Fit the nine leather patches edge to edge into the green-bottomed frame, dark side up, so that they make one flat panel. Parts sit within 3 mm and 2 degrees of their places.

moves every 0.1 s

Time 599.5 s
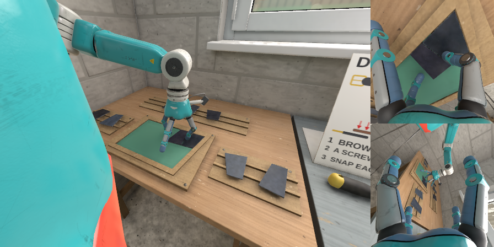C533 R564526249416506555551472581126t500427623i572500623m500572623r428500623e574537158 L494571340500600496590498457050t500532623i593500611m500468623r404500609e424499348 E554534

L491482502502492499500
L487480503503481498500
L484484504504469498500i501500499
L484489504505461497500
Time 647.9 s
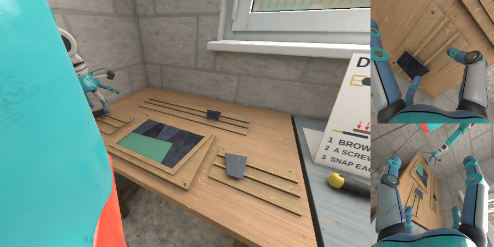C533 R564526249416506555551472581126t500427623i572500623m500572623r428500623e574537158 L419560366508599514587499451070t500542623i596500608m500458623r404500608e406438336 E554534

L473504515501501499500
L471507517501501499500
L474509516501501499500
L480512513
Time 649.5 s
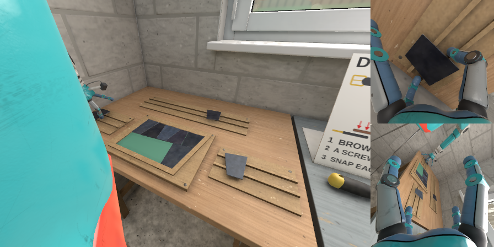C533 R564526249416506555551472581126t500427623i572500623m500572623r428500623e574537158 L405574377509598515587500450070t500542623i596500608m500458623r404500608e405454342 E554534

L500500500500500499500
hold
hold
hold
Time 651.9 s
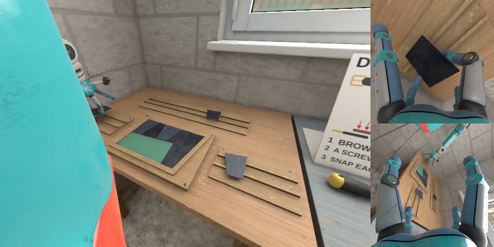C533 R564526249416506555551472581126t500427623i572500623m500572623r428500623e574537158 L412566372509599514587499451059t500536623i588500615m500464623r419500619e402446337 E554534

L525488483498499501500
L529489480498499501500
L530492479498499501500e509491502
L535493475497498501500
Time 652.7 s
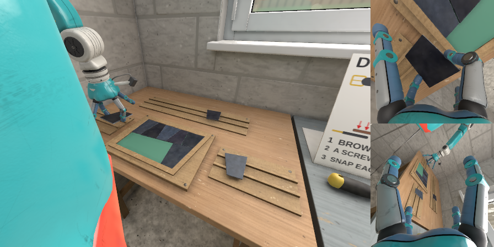C533 R564526249416506555551472581126t500427623i572500623m500572623r428500623e574537158 L443561349505600506589498455059t500536623i588500615m500464623r419500619e406443339 E554534

L549500466496498501500
L549503465496498501500
L548505465496497501500
L545508467497497501500
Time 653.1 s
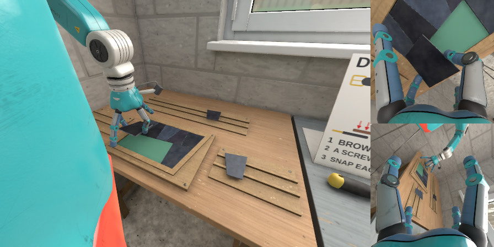C533 R564526249416506555551472581126t500427623i572500623m500572623r428500623e574537158 L464562334503600501591497458059t500536623i588500615m500464623r419500619e409460346 E554534

L541511471497498502500e525557516
L531514478e523545512
L519515486e517534505
L508511492
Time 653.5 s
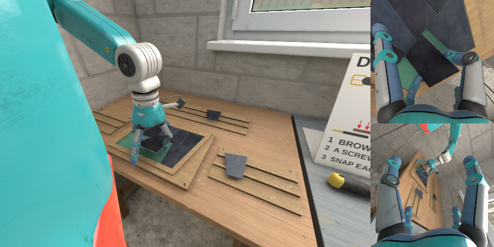C534 R564525249416506555551472581126t500427623i572500623m500572623r428500623e574537158 L478567324501600498592498460059t500536623i588500615m500464623r419500619e417480351 E554534

L502505496499500500500
hold
hold
hold
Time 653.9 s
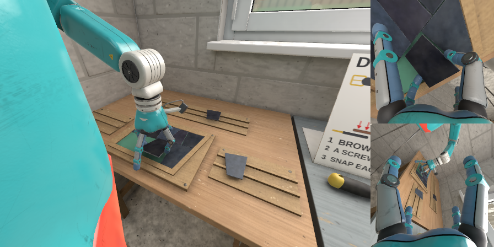C533 R564526249416506555551472581126t500427623i572500623m500572623r428500623e574537158 L478569323501600497592498460059t500536623i588500615m500464623r419500619e418482351 E554534

hold
hold
L499499500
hold
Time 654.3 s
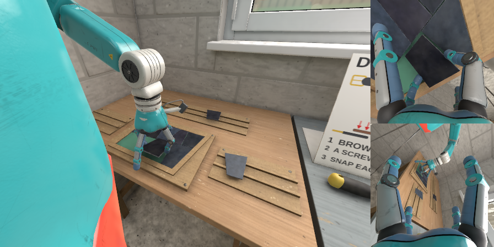C533 R564526249416506555551472581126t500427623i572500623m500572623r428500623e574537158 L478569324501600497592498460059t500536623i588500615m500464623r419500619e418482351 E554534

hold
L499499500501500500500
L499501500502500499500
L500504500503500499500
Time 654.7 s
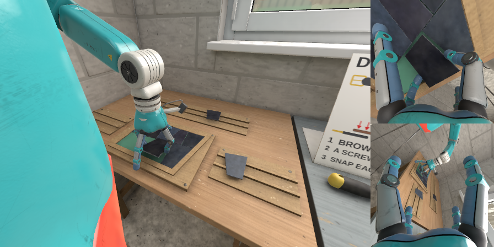C533 R564526249416506555551472581126t500427623i572500623m500572623r428500623e574537158 L478569324502600498592498460059t500536623i588500615m500464623r419500619e418482350 E554534

L501504501
L501502501
L501500501
L502499501
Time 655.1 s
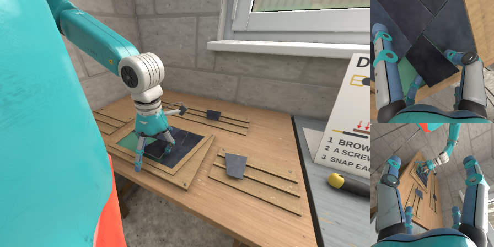C533 R564526249416506555551472581126t500427623i572500623m500572623r428500623e574537158 L478571324502600500592498460059t500536623i588500615m500464623r419500619e418484350 E554534

hold
hold
hold
Lt500497499m500504499
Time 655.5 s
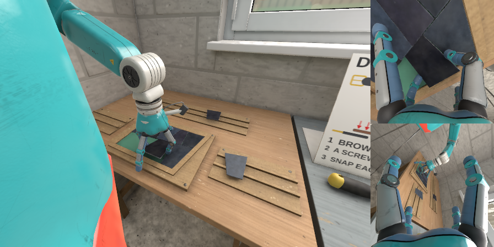C533 R564526249416506555551472581126t500427623i572500623m500572623r428500623e574537158 L479571324502600500592498460059t500536623i588500615m500464623r419500619e419484350 E554534

Lt500501500m500501500
Lt500502500m500498500
Lt500503500m500497500
Lt500503500m500496500
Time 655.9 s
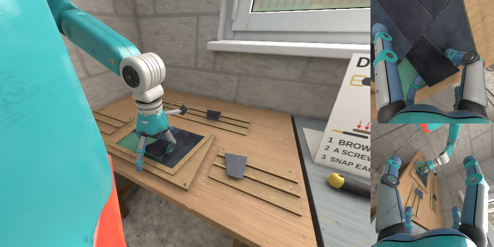C533 R564526249416506555551472581126t500427623i572500623m500572623r428500623e574537158 L479571324502600500592498460063t500538623i588500615m500462623r419500619e419484350 E554534

Lt500503500r499500499
Li504500497r492500495
Li505500496r491500494
Li506500495r491500495
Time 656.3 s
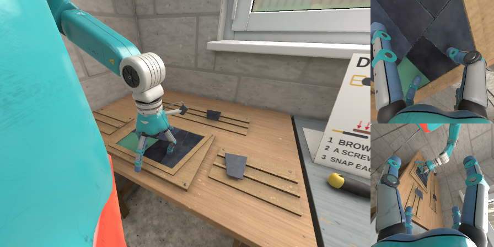C533 R564526249416506555551472581126t500427623i572500623m500572623r428500623e574537158 L479571324502600500592498460068t500541623i591500613m500459623r413500615e419484350 E554534

Li504500497r493500495
Li503500497r494500495
Li503500497
Lr498500498
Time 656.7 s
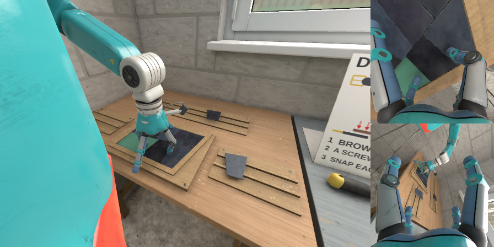C533 R564526249416506555551472581126t500427623i572500623m500572623r428500623e574537158 L479571324502600500592498460068t500541623i594500610m500459623r408500612e419484350 E554534

L502493499t500495500i502500498m500505500r496500496
L508482497501499499500
L521475493502499499500t500495500m500505500
L536474487503499499500t500496499i500500501m500505499r496500497
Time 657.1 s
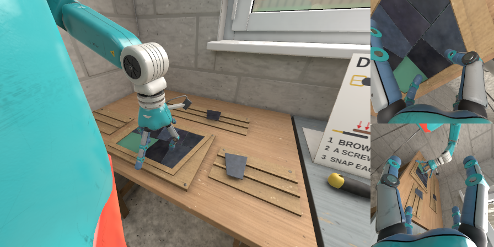C533 R564526249416506555551472581126t500427623i572500623m500572623r428500623e574537158 L483565323503600502592498461060t500537623i596500609m500463623r408500612e421484352 E554534

L549478483504499499500t500499500i501500500m500501500r496500496
L556485482505499498500r497500497
L559492481505499498500r498500498
L559497481505499498500e568528494
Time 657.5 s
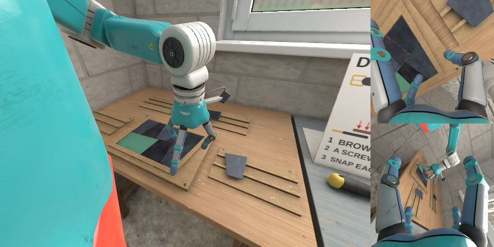C533 R564526249416506555551472581126t500427623i572500623m500572623r428500623e574537158 L506559316505600508592498462057t500536623i596500609m500464623r405500609e444498353 E554534

L557502482505499498500r499500499
L553507484505499498500
L542511488504500499500
L528515493503500499500
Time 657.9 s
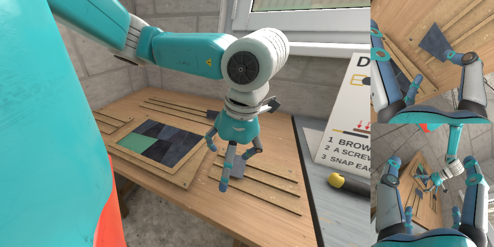C533 R564525249416506555551472581126t500427623i572500623m500572623r428500623e574537158 L528561309507599514593499463058t500536623i596500608m500464623r404500609e468506347 E554534

L515512498
L506506499
hold
hold
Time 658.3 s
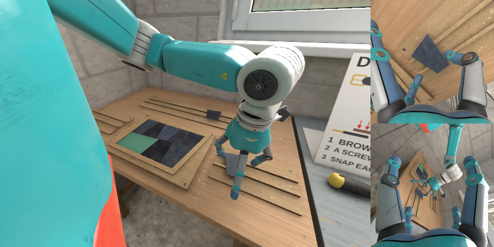C533 R564525249416506555551472581126t500427623i572500623m500572623r428500623e574537158 L532565309507599516593499463058t500536623i596500608m500464623r404500608e471508345 E554534

hold
L499507503
L499515504499501499500
L500516504
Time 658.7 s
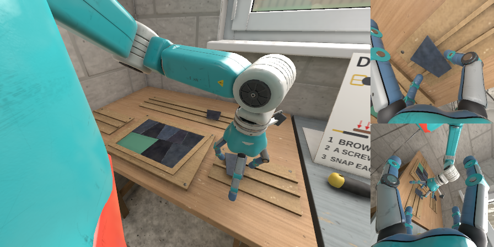C533 R564525249416506555551472581126t500427623i572500623m500572623r428500623e574537158 L532569310508599515593498462058t500536623i596500608m500464623r404500608e470509345 E554534

L500513503
L500509501
L500504500
hold
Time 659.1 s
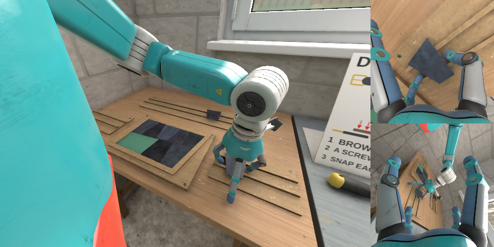C533 R564525249416506555551472581126t500427623i572500623m500572623r428500623e574537158 L533573310508599515593498462058t500536623i596500608m500464623r404500608e469511344 E554534

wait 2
Lt500495500m500505500
hold
Lt500494500m500505500
Lt500494500m500505500
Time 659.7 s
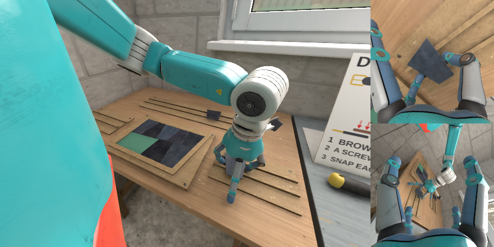C533 R564525249416506555551472581126t500427623i572500623m500572623r428500623e574537158 L533573310508599515593498462049t500531623i596500608m500468623r404500608e469511344 E554534

Lt500494500m500505500
Lt500497499i499500501m500504499
Lt500495498i496500503m500509497r503500503
Li495500504r505500504
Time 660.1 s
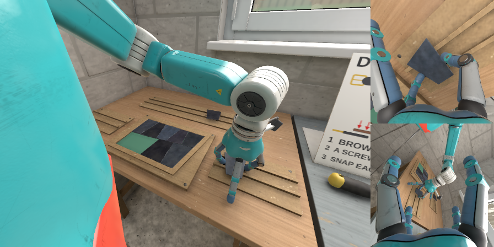C533 R564525249416506555551472581126t500427623i572500623m500572623r428500623e574537158 L533573310508599515593498462046t500529623i594500610m500470623r405500609e469511344 E554534

Lt500493498i495500504m500510497r505500504
Li495500504r505500504
Li495500504m500509498r505500504
Li494500504r505500504
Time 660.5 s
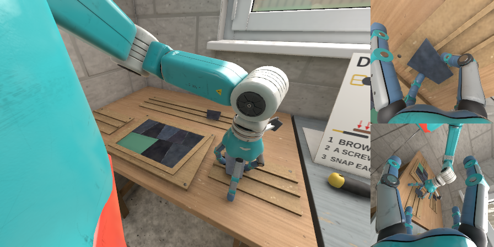C533 R564525249416506555551472581126t500427623i572500623m500572623r428500623e574537158 L533573310508599515593498462045t500529623i589500615m500470623r411500614e469511344 E554534

Li494500504r506500504
L496493501
L491482502i496500503r504500502
L479474506498500501500r504500502
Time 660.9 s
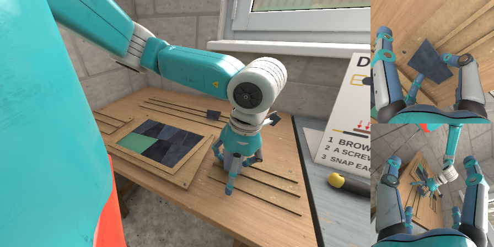C533 R564525249416506555551472581126t500427623i572500623m500572623r428500623e574537158 L530568311508599514593498462045t500528623i583500618m500470623r417500618e468509346 E554534

L462473512496501502500
L448478516495502503500i501500499
L441485518495503503500
L440490519495503503500
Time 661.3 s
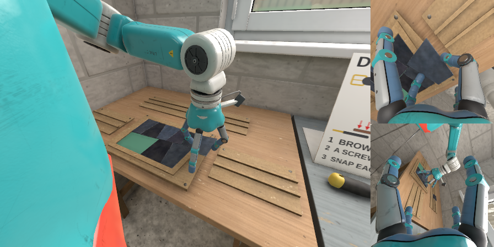C533 R564525249416506555551472581126t500427623i572500623m500572623r428500623e574537158 L508560318505600508591498459045t500528623i583500618m500470623r418500619e448499353 E554534

L439494519494502503500i499500500
L438498519494502503500
L439502519494503502500
L442507518494503502500
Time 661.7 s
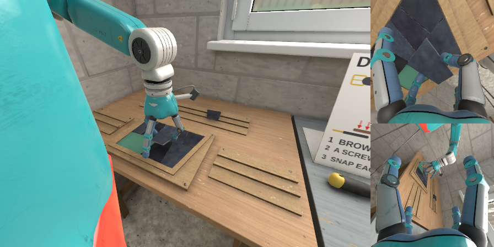C533 R564525249416506555551472581126t500427623i572500623m500572623r428500623e574537158 L482561327502600499590498456045t500528623i582500619m500470623r419500619e422480352 E554534

L447511516495502502500
L458515513497501502500
L473517508498501502500
L486514504
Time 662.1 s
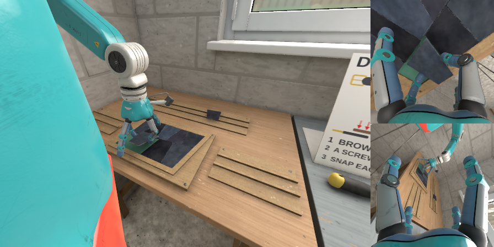C533 R564525249416506555551472581126t500427623i572500623m500572623r428500623e574537158 L467568331499600494589498454045t500528623i582500619m500470623r419500619e411469348 E554534

L495506501
L499500499500500500500
L500499499
hold
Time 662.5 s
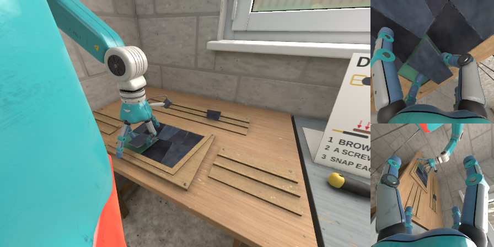C533 R564525249416506555551472581126t500427623i572500623m500572623r428500623e574537158 L466569331499600494589498454045t500528623i582500619m500470623r419500619e411470348 E554534

L500501500
L500503500501500500500
L500504500
L501503500
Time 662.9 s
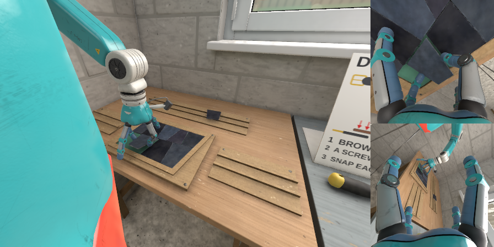C533 R564525249416506555551472581126t500427623i572500623m500572623r428500623e574537158 L467570331499600495589498454045t500528623i582500619m500470623r419500619e411472348 E554534

L501502501
L502500501
hold
L501498500
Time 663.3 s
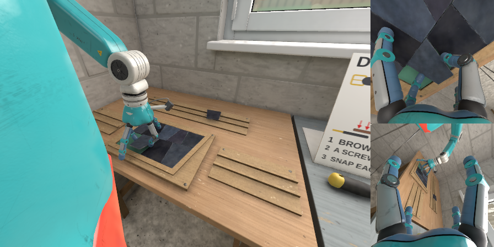C533 R564525249416506555551472581126t500427623i572500623m500572623r428500623e574537158 L467571332499600495589498454045t500528623i582500619m500470623r419500619e412473348 E554534

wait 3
Lt500497499m500505499
Lt500499500m500501500
Lt500502500m500499500
Lt500503500m500497500
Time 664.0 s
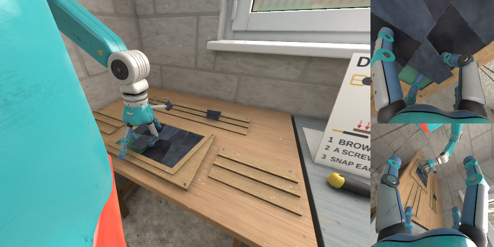C533 R564525249416506555551472581126t500427623i572500623m500572623r428500623e574537158 L467571332499600495589498454047t500529624i582500619m500468624r419500619e412473348 E554534

Lt500504500m500496500
hold
Lt500503500i506500496m500499500r493500496
Li509500494r489500493
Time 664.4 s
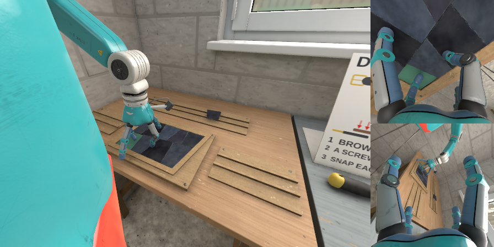C533 R564525249416506555551472581126t500427623i572500623m500572623r428500623e574537158 L467571332499600495589498454055t500533624i583500618m500465624r418500618e412473348 E554534

Li511500492r488500492
Li509500493r492500494
Lt500499499i507500495r495500496
hold
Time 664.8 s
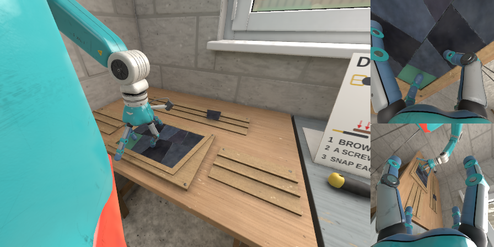C533 R564525249416506555551472581126t500427623i572500623m500572623r428500623e574537158 L467571332499600495589498454055t500534624i594500610m500465624r406500610e412473348 E554534

Lr498500498
L499495505501501500500
L498489516502501501500
L498487529504500502500r498500498
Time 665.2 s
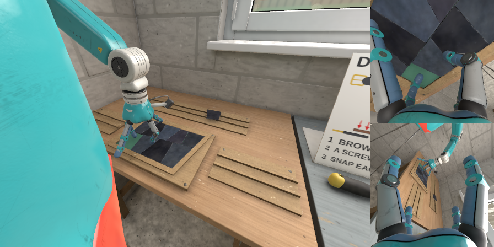C533 R564525249416506555551472581126t500427623i572500623m500572623r428500623e574537158 L467569335499600497588500453054t500534623i596500609m500466624r406500611e412470348 E554534

L497490541505500504500r497500497
L496497542505501504500
L497504533504501503500
L497506520
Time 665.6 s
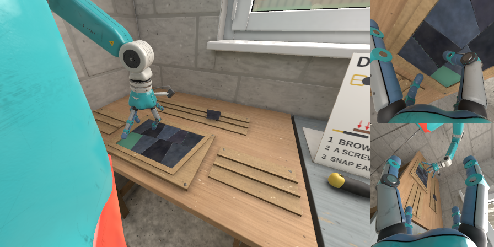C533 R564525249416506555551472581126t500427623i572500623m500572623r428500623e574537158 L466568351494600503588507453054t500533623i596500609m500466624r406500611e412469349 E554534

L498503509501500501500
hold
hold
L501501499
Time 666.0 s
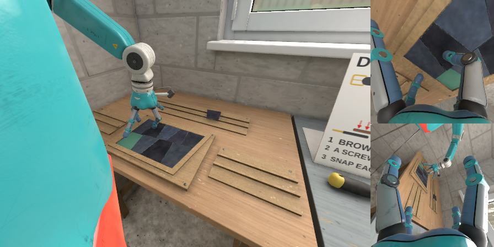C533 R564525249416506555551472581126t500427623i572500623m500572623r428500623e574537158 L465569353493600504588508453054t500533623i596500609m500466624r406500611e413469349 E554534

L502504500501500501500
L501504500
L500502500
hold
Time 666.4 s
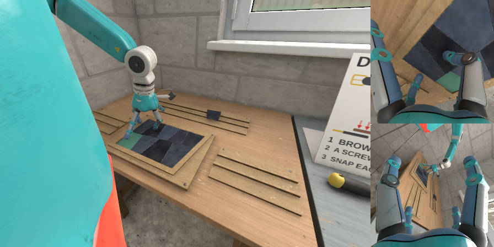C533 R564525249416506555551472581126t500427623i572500623m500572623r428500623e574537158 L466571353492600505588510453054t500533623i596500609m500466624r406500611e413472349 E554534

L500500500
hold
hold
Lt500501501
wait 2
L499500500
L498500501t500502501
